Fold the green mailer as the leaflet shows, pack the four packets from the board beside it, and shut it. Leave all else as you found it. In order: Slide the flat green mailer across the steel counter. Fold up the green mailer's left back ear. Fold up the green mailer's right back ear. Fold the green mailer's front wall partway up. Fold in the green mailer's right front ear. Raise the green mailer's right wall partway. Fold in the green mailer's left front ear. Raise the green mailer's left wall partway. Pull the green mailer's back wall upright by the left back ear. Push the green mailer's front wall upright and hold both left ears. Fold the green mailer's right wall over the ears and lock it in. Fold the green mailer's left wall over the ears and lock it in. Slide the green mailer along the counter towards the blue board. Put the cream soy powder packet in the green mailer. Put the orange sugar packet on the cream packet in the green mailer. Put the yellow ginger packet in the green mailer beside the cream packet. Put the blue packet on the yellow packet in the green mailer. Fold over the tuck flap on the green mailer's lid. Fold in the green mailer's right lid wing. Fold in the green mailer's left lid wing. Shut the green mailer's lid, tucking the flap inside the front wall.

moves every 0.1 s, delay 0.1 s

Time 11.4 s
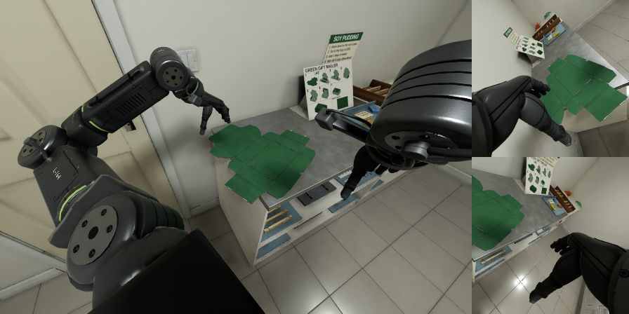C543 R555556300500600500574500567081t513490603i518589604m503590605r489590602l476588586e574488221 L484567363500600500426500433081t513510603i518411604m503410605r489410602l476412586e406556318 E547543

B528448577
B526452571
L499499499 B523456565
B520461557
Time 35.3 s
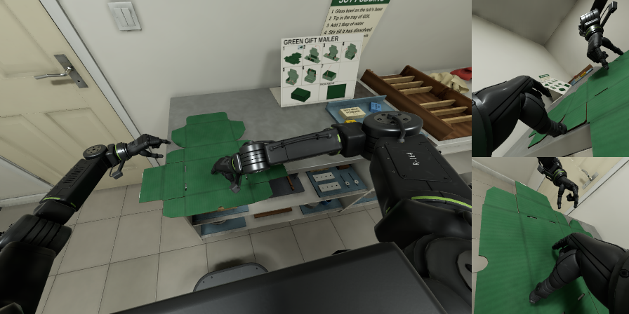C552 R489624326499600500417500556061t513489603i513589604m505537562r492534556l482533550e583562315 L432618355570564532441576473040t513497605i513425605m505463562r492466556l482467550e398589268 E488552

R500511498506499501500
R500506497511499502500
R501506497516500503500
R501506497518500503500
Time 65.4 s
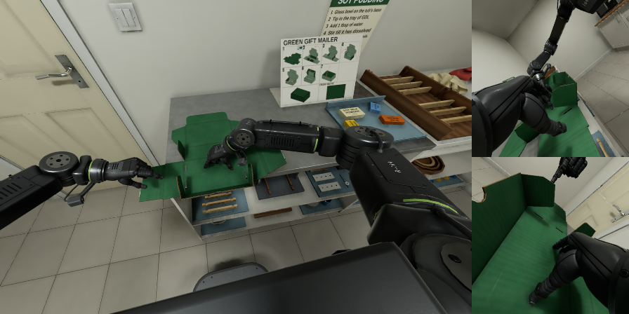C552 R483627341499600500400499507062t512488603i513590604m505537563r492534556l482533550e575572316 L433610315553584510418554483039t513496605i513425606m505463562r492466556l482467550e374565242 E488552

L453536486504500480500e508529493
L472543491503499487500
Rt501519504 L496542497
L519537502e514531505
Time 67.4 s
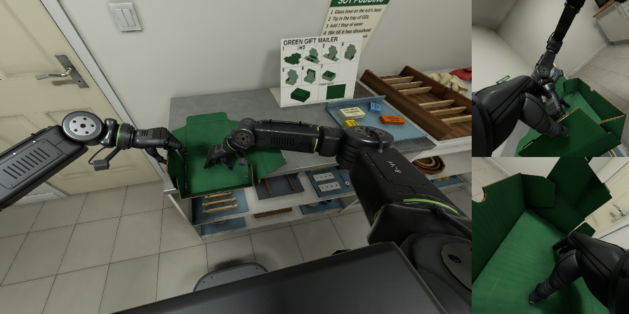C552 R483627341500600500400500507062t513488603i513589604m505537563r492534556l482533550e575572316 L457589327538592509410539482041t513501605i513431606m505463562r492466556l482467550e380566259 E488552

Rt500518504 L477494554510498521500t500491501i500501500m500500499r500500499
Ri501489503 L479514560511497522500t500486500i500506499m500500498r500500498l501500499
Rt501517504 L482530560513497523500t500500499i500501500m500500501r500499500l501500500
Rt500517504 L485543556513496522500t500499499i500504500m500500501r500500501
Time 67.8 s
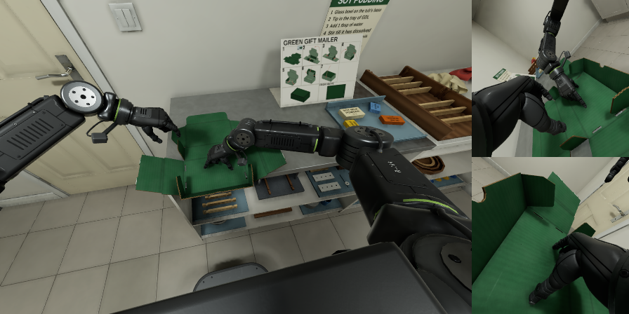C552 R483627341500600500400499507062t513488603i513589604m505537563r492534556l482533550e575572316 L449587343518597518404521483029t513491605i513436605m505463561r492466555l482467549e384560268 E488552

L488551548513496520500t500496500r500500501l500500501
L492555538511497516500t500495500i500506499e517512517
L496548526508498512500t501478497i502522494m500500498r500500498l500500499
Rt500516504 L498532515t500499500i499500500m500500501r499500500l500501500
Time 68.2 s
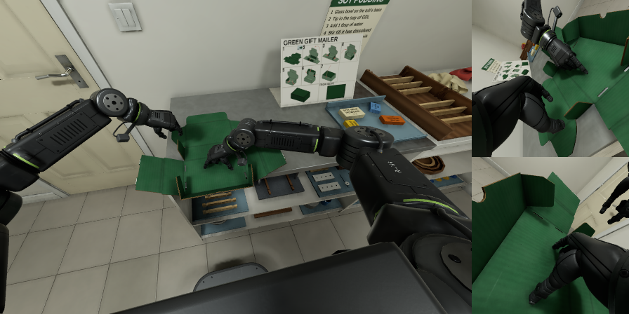C552 R483627341499600500400499507062t513488603i513590604m505537563r492534556l482533550e575572316 L445603359496595531402503481021t513486604i513443604m505463562r492466555l482467550e391563277 E488552

L499517507503499504500t500499500i500496501m500500501r500500501l500501500
L500507502t499504501i499488502r500500501l500500501
Ri500488504
Lt500499500
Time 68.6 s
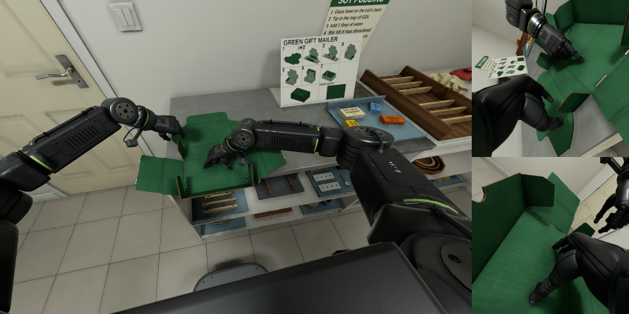C552 R483627341499600500400499507062t513488603i513590604m505537563r492534556l482533550e575572316 L444607360493594534402500480021t512485605i513438605m505463563r492466556l482467550e392564278 E488552

Rt500516504
hold
hold
L501501501
hold
Rt500517504i500490503
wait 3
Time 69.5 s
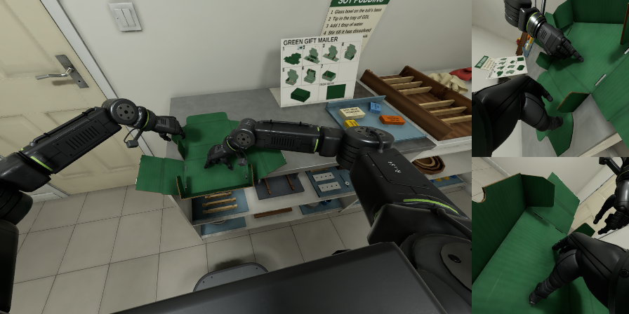C552 R483627341499600500400499507062t512488603i513588604m505537563r492534556l482533550e575572316 L444608360493594534402500480021t513484604i513437605m505463563r492466556l482467550e392564278 E488552

Ri500491503
L501501500t500497500i500502500
L501506500t500495500i500504500
L502511501t500495500
L502515501t500496500i500504500
Rt500518504i501491503 L503516501t500496500i500504500
L503517501t500496500i500504500
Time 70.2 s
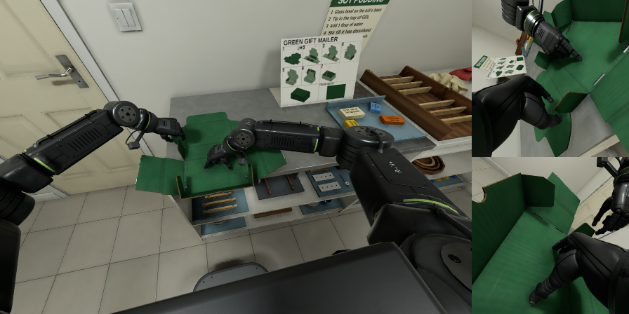C552 R483627341499600500400499507062t512488603i513588604m505537563r492534556l482533550e575572316 L445611361493594534402500480014t513478604i513441605m505463563r492466556l482467550e393566278 E488552

L502516501t500496500i500504500
L502512501t500496500i500504500
Ri500491503 Lt500496500i500504500
Ri500492503 Lt500496500i500504500
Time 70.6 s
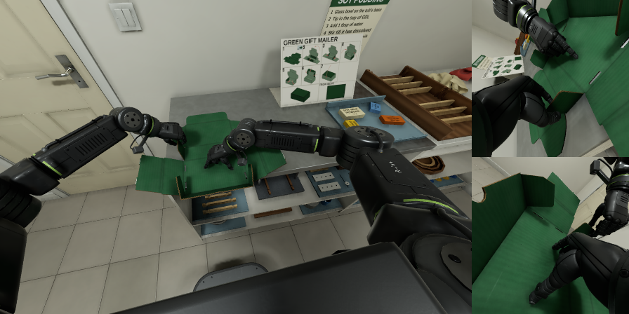C552 R483627341499600500400499507062t512488603i513588604m505537563r492534556l482533550e575572316 L445615361493594534402500480007t513474604i513446605m505463563r492466556l482467550e393568278 E488552

Lt500496500i500504500
Lt499496500i500504500
Lt499496500i500505500
Lt500496500i501505500
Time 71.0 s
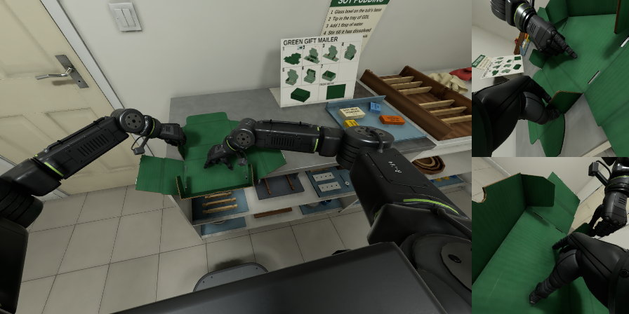C552 R483627341499600500400499507062t512489603i513589604m505537563r492534556l482533550e575572316 L445616361493594534402500480000t513469605i513451605m505463563r492466556l482467550e393568278 E488552

Lt500495500i500505500
Lt500495500i500505500
Lt501492497i501508497m500500499l500500499
Lt503477488i505523487m500500498r500500498l500500498
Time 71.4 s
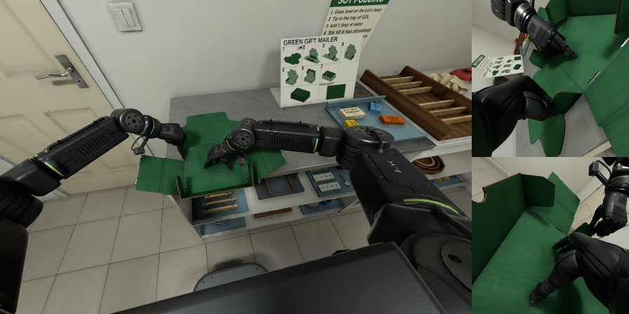C552 R483627341500600500400500507062t512489603i513589604m505537563r492534556l482533550e575572316 L445615361493594534402500480000t512467605i513454606m505463563r492466556l482467550e393568278 E488552

Rt501518504i501490503 Lt506465477i508534476m500500497l501500498
Lt506463474i508535473r500500497l501499498
Lt506463475m500500497l501499498
Lr500500498
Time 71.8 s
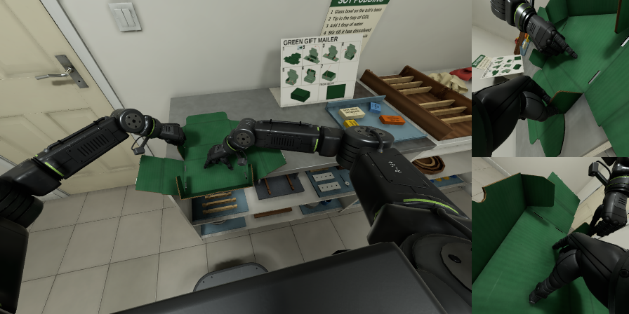C552 R483627341500600500400499507062t513489603i513589604m505537563r492534556l482533550e575572316 L445616361493594534402500480000t513465604i514456605m505463560r492466554l482467548e393568278 E488552

Rt500518504i500490503 L500499498501500500500m500500497r500500498l500500498
L503494491503500501500r500500498l500500498
L505490483506500502500
L508488476508500502500m500500498r500500498l500500498
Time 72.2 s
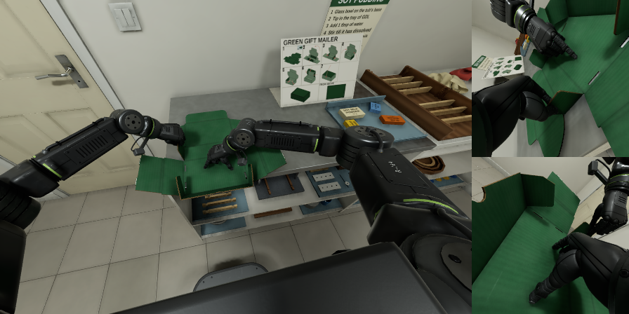C552 R483627341500600500400500507062t513489603i513589604m505537563r492534556l482533550e575572316 L446614359492593536402500480000t513464604i514456605m505463557r492466551l482466545e392567276 E488552

L510489471510500502500
L511492468510501502500
L511496467510501502500i508535473m500500498r500499498l500499499
L511501466510501502500
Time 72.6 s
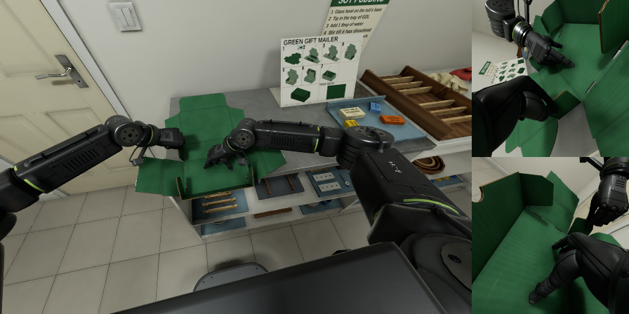C552 R483627341499600500400499506062t513488603i514589604m505537563r492534556l482533550e576572316 L448612351490588547402500480000t512464604i514456605m505463555r492466549l482466544e386567269 E488552

Ri498490503 L510506466510500502500e486502476
L509511467509500502500m500499499r500499499l500499499
L508515469509501502500
L508519472507501501500
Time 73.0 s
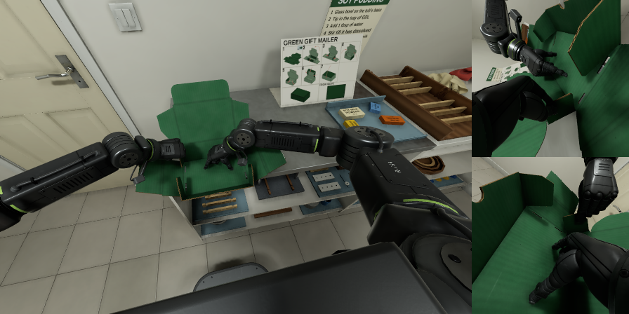C552 R483628341499600500400499506061t513488603i514589604m505537563r492534556l482533550e575572316 L450613342488582556402500479000t511464604i514455605m505462553r492465547l482465543e382568262 E488552

R502507500 L507520477506501501500
R502487499 L505515484
R502463498501499502500i498491503
R504442493503497504500e515474502 L502505496
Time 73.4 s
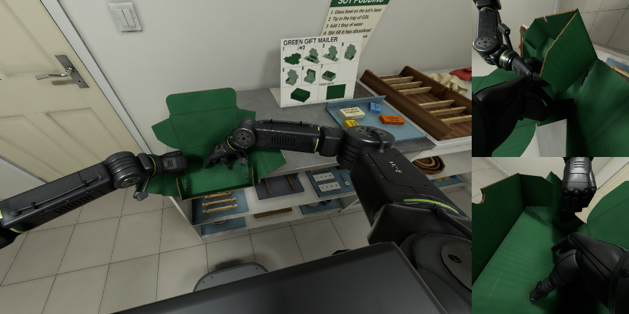C552 R483625340499600500400499506045t513501606i512581606m505537563r492534556l482533550e576571316 L452617336488578561402500480000t511464604i514455605m505462553r492465547l482465543e380571256 E488552

R506430484505494506500t500497500i500505499e521470500
R510439466509491507500t500487497i501509498e528475494
R510455449511489508500t500485497i501508498e531485489
R509475434513489508500e529495486
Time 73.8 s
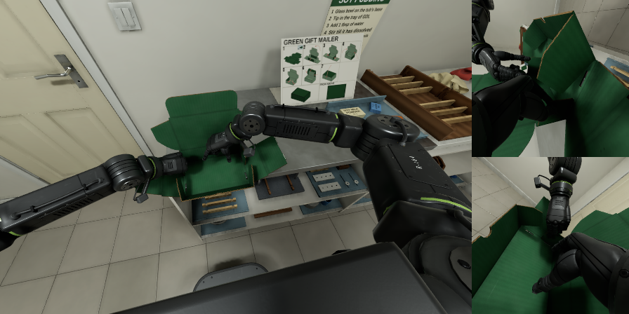C552 R485606333492599508400492499054t513495605i512587605m505537563r492534556l482533550e584563314 L452618335488578561402500480000t511464604i514455605m505462553r492465547l482465543e380571256 E488552

R507493426514490508500i500502499
R503511424516493508500t500498499
R500525429519497508500
R495537444521502509500t500499500
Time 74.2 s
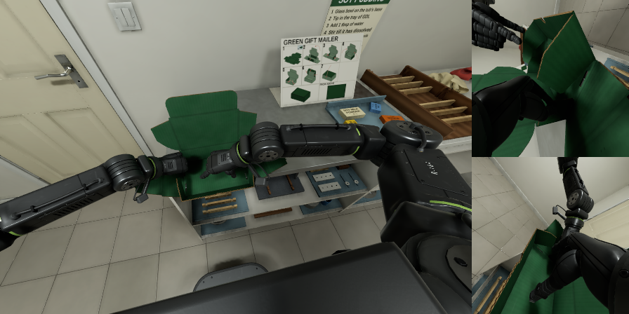C552 R486607312484596524402486488058t513490603i513586605m505537563r492534556l482533550e590568309 L452618335488578561402500480000t511464604i514455605m505462553r492465547l482465543e380571256 E488552

R492542462522506510500
R491543483522508511500 Lt509465476r499499500
R491539498521508510500
R495528503516506507500i500504499
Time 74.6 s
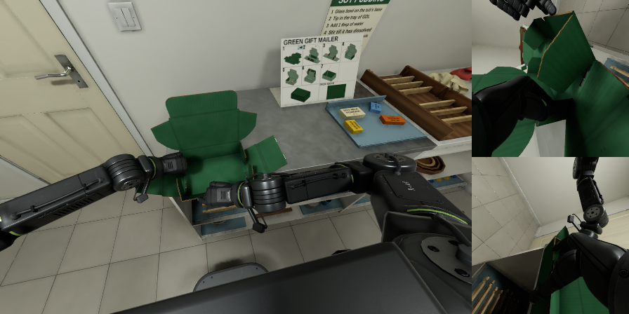C552 R483617304477587543403479490060t513489603i512587604m505537563r492534556l482533550e589582303 L452618335488578561402500480000t512464604i514455605m505462553r491464547l482465543e380571256 E488552

R497519505
hold
R500503501
hold
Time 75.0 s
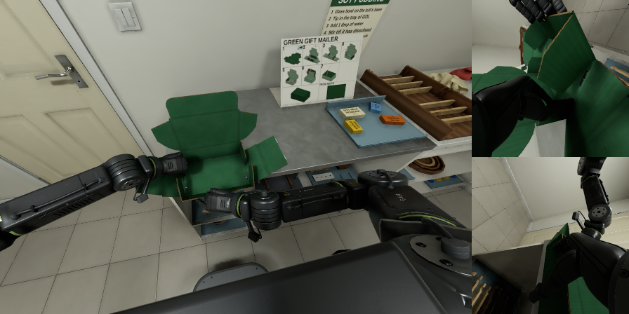C552 R482623305475581554403476492061t513489603i513588604m505537563r492534556l482533550e589591297 L452618335488578561402500480000t512464604i514455605m505462553r491464547l481465543e380571256 E488552

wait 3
R501499499
R501499498
hold
hold
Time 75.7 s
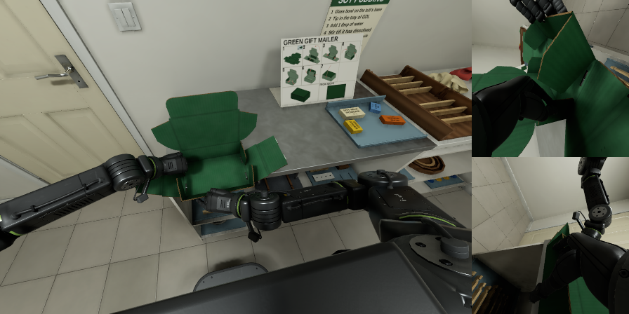C552 R483623305475581554403476492061t513489603i513588604m505537563r492534556l482533550e589591297 L452618335488578561402500480000t512464604i514455605m505462553r491464547l481465543e380571256 E488552

hold
hold
R501497501500499500500
R502493504500498500500
R501490508
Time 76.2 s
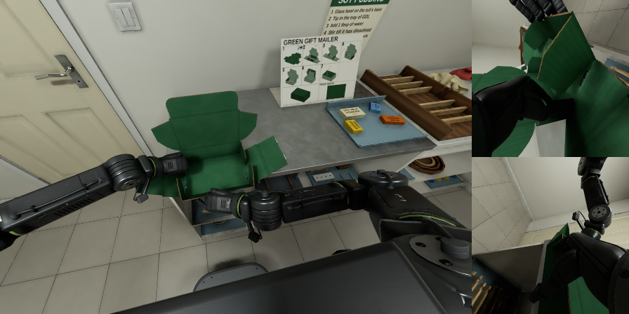C552 R483622306475581554403476491061t513489603i513588604m505537563r492534556l482533550e590590297 L452618335488578561402500480000t512464604i514455605m505462553r491464547l481465543e380571256 E488552

R500489511 L500503499500500500500
R498490513 L500504499505500501500
R497491514 L500504498512499503500
R497493515 L501505497517499504500
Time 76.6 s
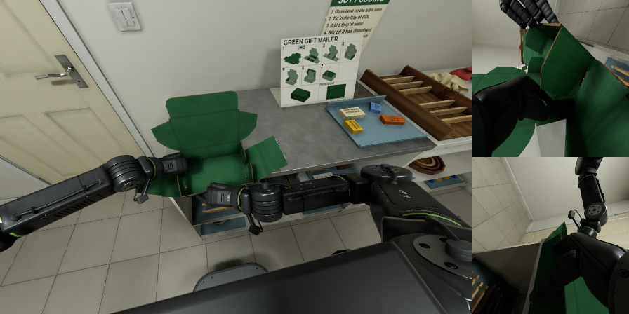C552 R482619309475581553403476490061t513489603i514588604m505537563r492534556l482533550e590587300 L452618335487575565402500480000t512464603i514455605m505462553r491464547l481465543e380573255 E488552

R497495515 L501505497520499505500
R498496512 L501505497520499505500
L501505497520499505500
Ri498502499 L501505498519499504500
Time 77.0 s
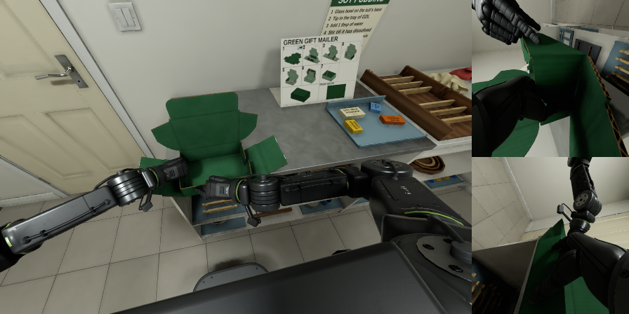C552 R482618313475581553403476490060t513489603i514588604m505537563r492534556l482533550e589585301 L452618335483559579402500479000t512464604i514455605m505462553r491464547l481465543e381580249 E488552

L501504498517500503500
L500504498515500503500
R503499499499500500500i498502499 L500504498513500503500
R518496492495498499500
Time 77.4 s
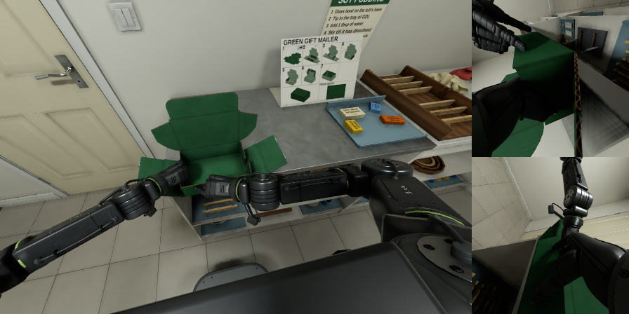C552 R482618313474581553403476490061t513489603i513589604m505537563r492534556l482533550e589585302 L452618335482545587402501479000t512464604i514455605m505462553r491464547l481465543e383586244 E488552

R537493486489496498500
R555490488484495497500
R564489495482494497500i501499500
R567488504482494498500
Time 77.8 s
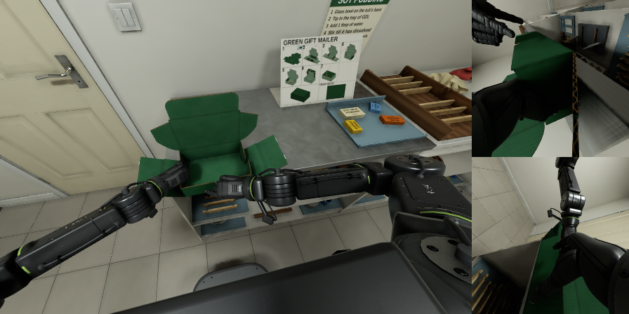C552 R495616310475587541403477488061t513489603i512590603m505537563r492534556l482533550e602574297 L452618335481543588402501479000t512464604i514455605m505462553r491464547l481465543e383587243 E488552

R566487510483494499500
R564487514484495500500
R563488516486497502500i500503499
R563490517487497503500
